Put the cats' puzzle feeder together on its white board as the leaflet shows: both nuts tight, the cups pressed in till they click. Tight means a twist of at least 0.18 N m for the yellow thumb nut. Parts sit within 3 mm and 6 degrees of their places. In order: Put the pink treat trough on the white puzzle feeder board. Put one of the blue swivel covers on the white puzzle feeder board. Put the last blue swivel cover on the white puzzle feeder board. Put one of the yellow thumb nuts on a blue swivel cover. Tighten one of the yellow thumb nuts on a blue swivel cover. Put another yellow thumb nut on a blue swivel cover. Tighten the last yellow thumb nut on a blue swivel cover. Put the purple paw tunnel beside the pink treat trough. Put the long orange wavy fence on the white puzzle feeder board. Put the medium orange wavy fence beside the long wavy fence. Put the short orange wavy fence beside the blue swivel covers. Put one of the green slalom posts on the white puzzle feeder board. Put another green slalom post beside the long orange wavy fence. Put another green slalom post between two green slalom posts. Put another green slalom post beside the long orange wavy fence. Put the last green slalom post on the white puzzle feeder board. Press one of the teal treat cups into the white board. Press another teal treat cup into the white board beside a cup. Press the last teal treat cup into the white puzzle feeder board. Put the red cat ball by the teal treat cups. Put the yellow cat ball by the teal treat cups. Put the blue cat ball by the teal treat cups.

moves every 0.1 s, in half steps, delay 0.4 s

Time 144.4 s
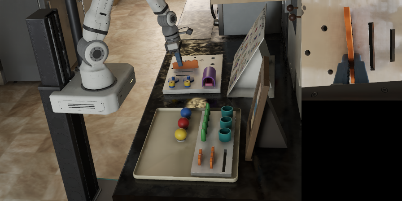C529 R510729739519598496485499401007e455593720

hold
hold
hold
R500500500
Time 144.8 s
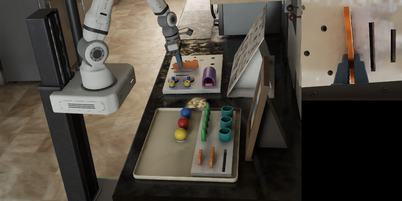C529 R510729739519598497485499401007e455593720

R500492500
R500482500
R500474500
R500476500
R501486502
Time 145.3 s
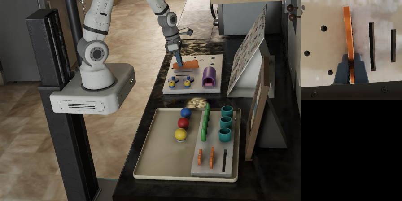C529 R510729739519598497485499401007e455593720

R500494500
hold
hold
R500500500
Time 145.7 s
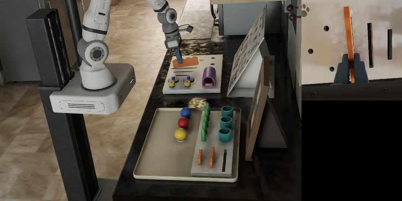C529 R510725739518598497485500401007e451591718

R497502500501500504500
R491504502502500513500
R486504501503500518500
R490506503502500513500
R496508501
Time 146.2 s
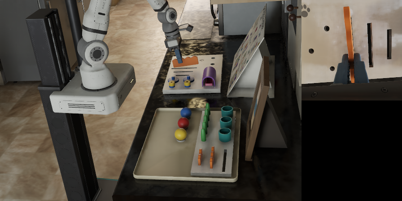C529 R510725739517598497485499401007e451591718

R500512500
R500512500
R500512500
R500512500
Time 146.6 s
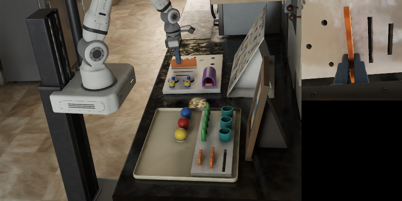C529 R508726739509600498485500401007e453592718

R500512500
R500510500
R500510500
R500510500
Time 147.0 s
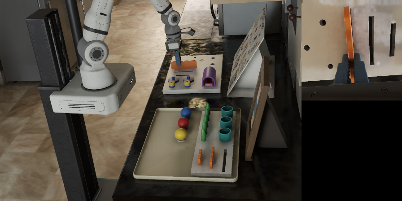C529 R508729739509600498485500401007e455593719

R500508500
R500506500500500500500
hold
hold
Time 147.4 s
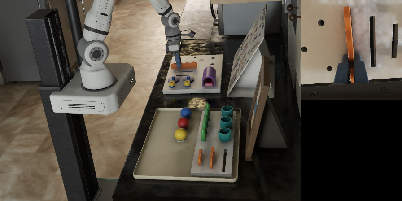C529 R508730739509600498485500401007e457594720

R500500500500500500500
hold
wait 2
R500500500500500500517
hold
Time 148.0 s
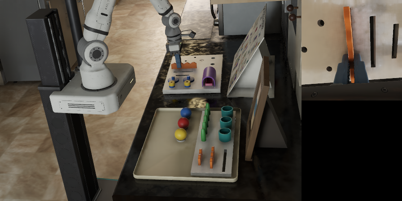C529 R508731739508600499485500401007e457594720

hold
hold
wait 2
R500498500
R500488500
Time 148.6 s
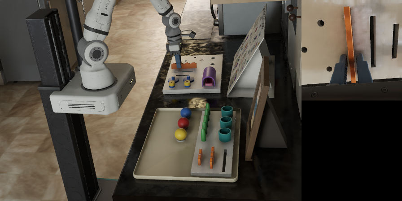C529 R508731739508600498485500401023e457594720

R502472499
R503450488
R503436470500498500500
R506446438500494500500
R510468407500488503500
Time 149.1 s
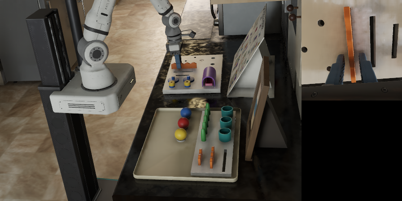C529 R508730739508600498485500401024e457594719

R513488388500480503500
R514496382500472503500
R512498380498468501500
R512498380498468501500
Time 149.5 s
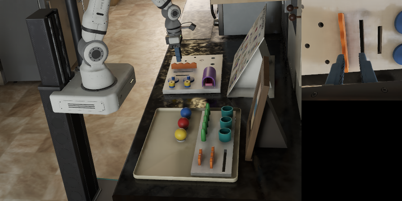C529 R509718730508600499488500401024e447589711

R515500381498468501500
R514500379498468501500
R512500380498468501500
R512500380498468501500
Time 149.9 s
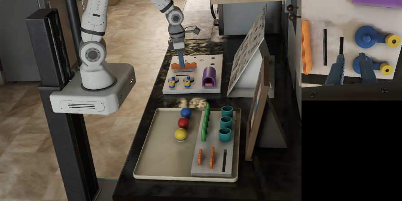C529 R511717707506600500507500400024e447588702

R514500379498466501500
R514502379498466501500
R514502379498468501500
R512500380497468502500
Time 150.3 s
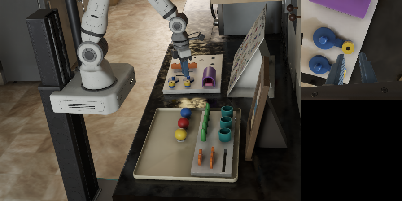C529 R514717683505600502529500404024e451590693

R514500379497466502500
R514500379498466501500
R514502379498468501500
R514500379498468501500
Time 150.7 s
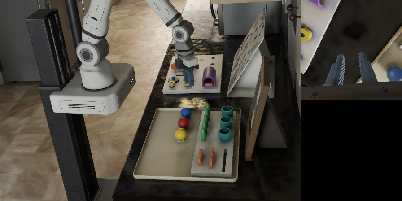C529 R517717659504600503550500413024e455593683

R514500379498468501500
R514500379497468500500
R512502380496468501500
R514500382496468501500
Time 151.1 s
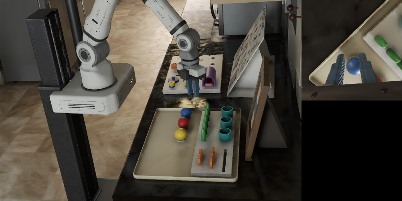C529 R519717637502600503566501425024e459597674

R514500382498468501500
R514500379498468501500
R514500379497468500500
R512500380497468500500
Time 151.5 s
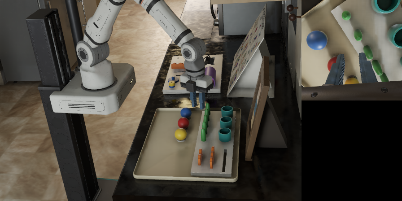C529 R522717610501600502583500444024e464607658

R514502382497470500500
R514506382497472500500
R513514388497480500500
R511520402497488500500
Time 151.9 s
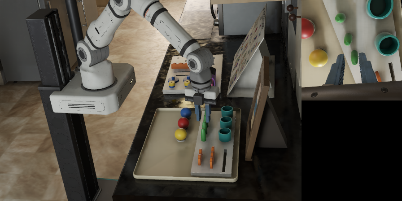C529 R525716586500600501594501465024e468619645

R508528434499494498500
R504530469
R501520492
hold
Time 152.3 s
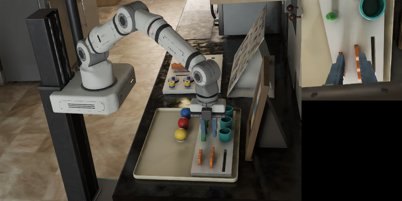C529 R527718562499600500598501481024e472638631

hold
hold
R496504498
R493512498500502500500
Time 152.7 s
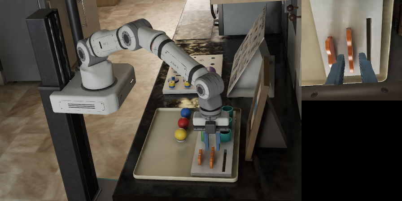C529 R528723556500600500599500483024e473645628

R493524498
R497532500500502500500
R500536500
R500532500
R500520500
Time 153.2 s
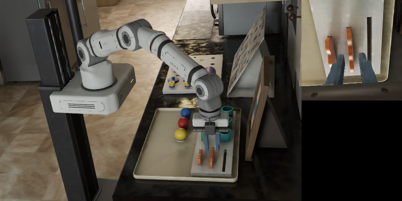C529 R527725556500600500598500482024e472645628

hold
hold
hold
R500498500500500500476
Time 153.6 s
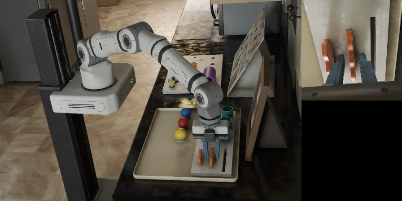C529 R527731555500600500598500482024e473648627

hold
hold
hold
hold
hold
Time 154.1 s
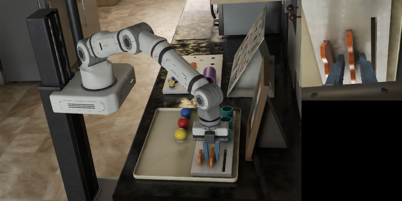C529 R527732555500600500598500482016e473648627

hold
R501500502
R501494502
R501482502
R499458506
R500432513
R497418535500502500500
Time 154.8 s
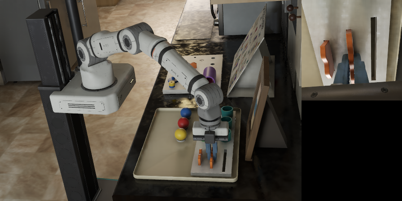C529 R527732556500600500598500482007e473648627

R494422565501504502500
R490438590501512502500
R488460607501522502500
R487480615501528502500
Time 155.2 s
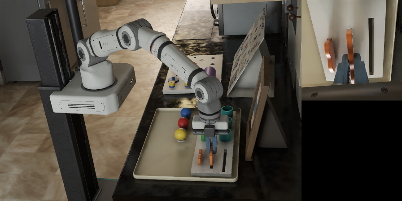C529 R527724557500600499598500482007e472643629

R489492618500532500500
R489496618500532500500
R489498618501534502500
R488498617501534502500
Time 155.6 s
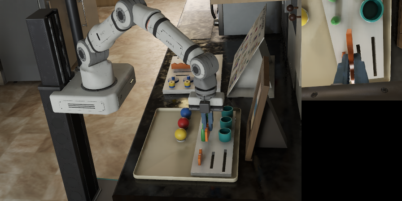C529 R526712573500600499596500473007e469624640

R488500617500534500500
R486500618502532499500
R488498620502532499500
R489498618501534502500
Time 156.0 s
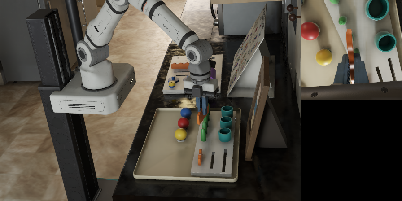C529 R523711600499600499586500450007e464607658

R489498618501534502500
R488500617501534502500
R488500617502532499500
R488500617502532499500
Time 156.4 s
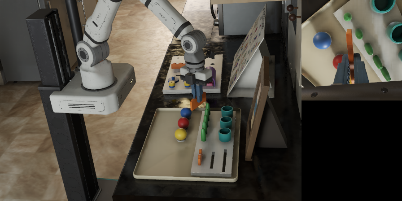C529 R521711624500600499572500431007e459598671

R489498618500534500500
R488498617500534500500
R488500617500534500500
R488500617503532500500
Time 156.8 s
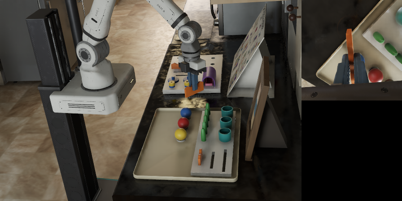C529 R519711645499600500557500418007e456594680

R491500617503532500500
R491500617502534499500
R489498618500534500500
R489500618500534500500
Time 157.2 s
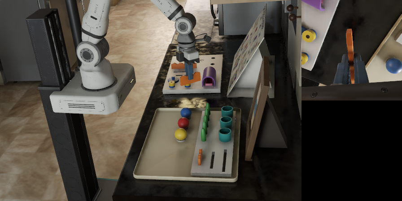C529 R516711669500600499536499407007e451590690

R491500617502532499500
R491508617503532500500
R490516616503528500500
R492534606501522502500
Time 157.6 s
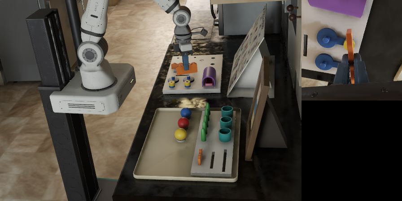C529 R514711692500600499513499401007e447588699

R495554586500512500500
R496560558502506499500
R498552527
R500532507
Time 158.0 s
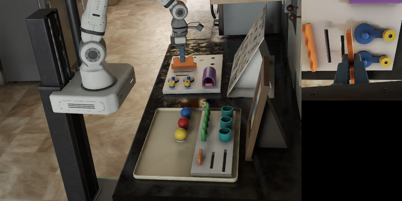C529 R511713719500600499489499401007e448589708

hold
hold
hold
R500500500
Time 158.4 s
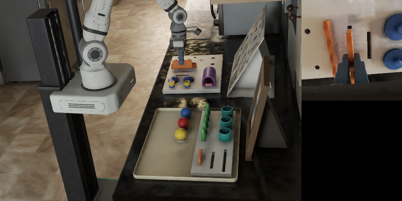C529 R510723729500600500485499401007e455592713

R502504499
R502510499498500501500
R502512499
R501512502
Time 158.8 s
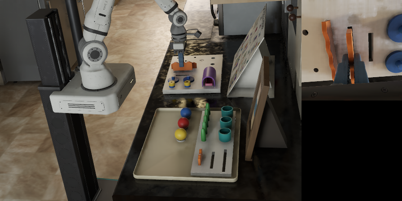C529 R510725729500600500485500401007e456592713

R500510500
R500512500
R500512500
R500512500
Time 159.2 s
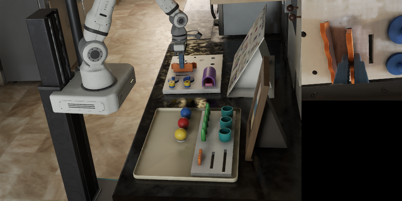C529 R511727729500600499485499401007e459593714

R499512498
R499510498
R500506500
R500504500500500500500
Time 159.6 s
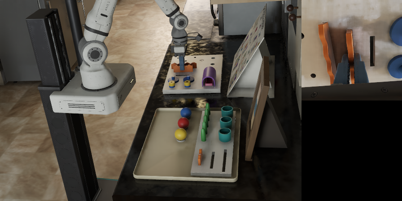C529 R511730729500600499485499401007e461595715

hold
hold
R500500500
hold
hold
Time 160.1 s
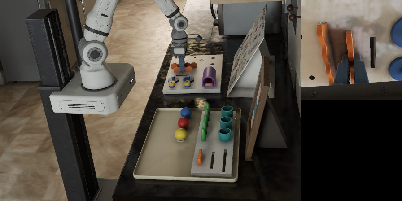C529 R511731729500600499485499401007e461595715

hold
R500500500500500500517
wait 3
R500498500
R500486500
R500470497
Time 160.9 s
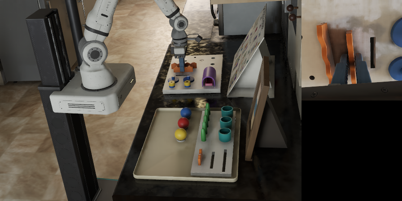C529 R511731729500600499485499401021e461595715

R500448487
R503436470500498500500
R505446436500492500500
R503468405500486500500
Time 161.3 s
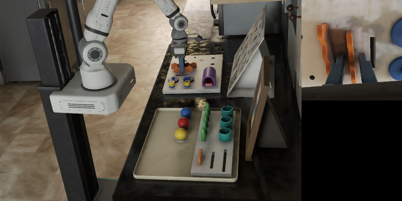C529 R511729729500600499485499401024e459594714

R503488385500478500500
R504496382498470501500
R504500382498466501500
R505500381498464501500
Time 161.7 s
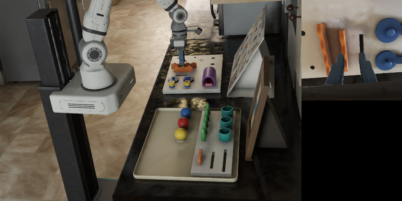C529 R511718720500600499488499401024e451590707

R504500379500464500500
R504500379500464500500
R505500381500466500500
R505500381498466501500
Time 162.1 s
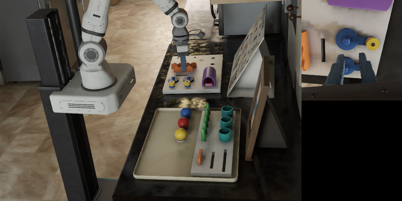C529 R512717699500600500506500400024e450589701

R505500381497464500500
R504500379497464500500
R504500379500464500500
R504502379500466500500
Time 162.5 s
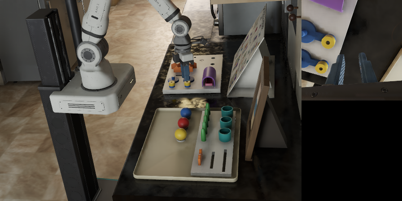C529 R513717672500600501533501405024e453591689

R507502380500466500500
R505500381497464500500
R505500381497464500500
R504500379498466501500
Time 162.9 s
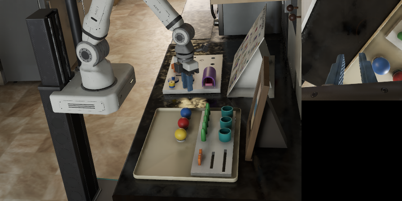C529 R514717648500600501555501416024e456594679

R506500378500466500500
R507500380500466500500
R505500381499464498500
R504500382497464500500
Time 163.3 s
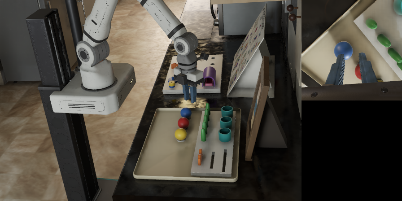C529 R515717627500600500572500430024e458598670

R504500382497466500500
R505500381500466500500
R505502381500468500500
R504506382500470500500
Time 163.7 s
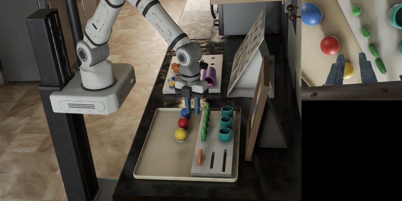C529 R516716599500600500588500452024e462608653

R504514392499478498500
R503522405499486498500
R503528438
R501528472
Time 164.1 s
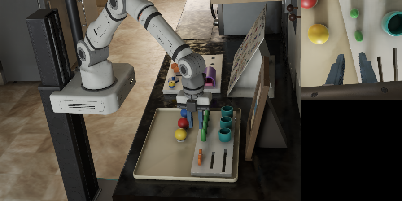C529 R517716578499600500596501472024e464618643

R501518494
hold
hold
hold
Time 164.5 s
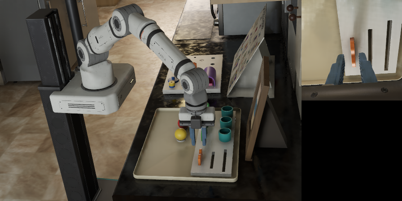C529 R517721559500600500599500483024e467634631

hold
hold
R500508500
R500518500498502501500
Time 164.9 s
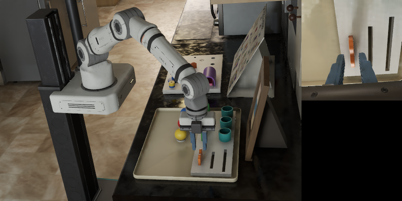C529 R517723558500600500598500483024e467634630

R500532500
R500538500
R500534500
R500524500
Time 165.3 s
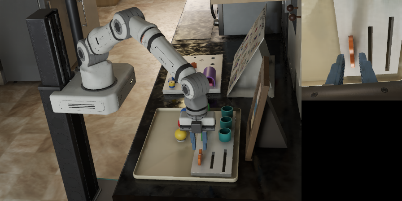C529 R517724558500600500598500482024e467635630

R500514500
hold
hold
hold
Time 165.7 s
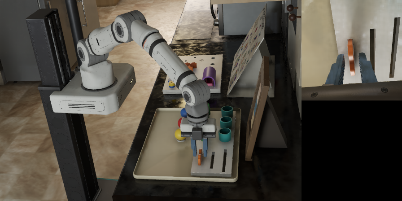C529 R517730558499600499598500482024e468637629

R500498500500500500476
hold
hold
hold
hold
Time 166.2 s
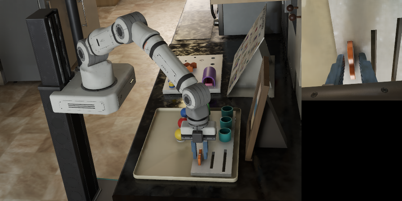C529 R517732558499600499598500482024e468638629

hold
hold
R498500501
R500494503
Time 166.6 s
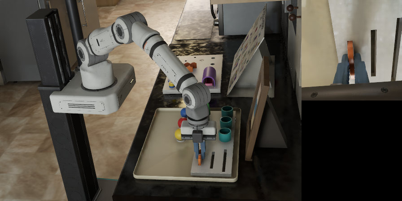C529 R517732558499600499598501482008e468638629

R500482503
R500458503
R499432506
R498416524500502500500
R497416550500506500500
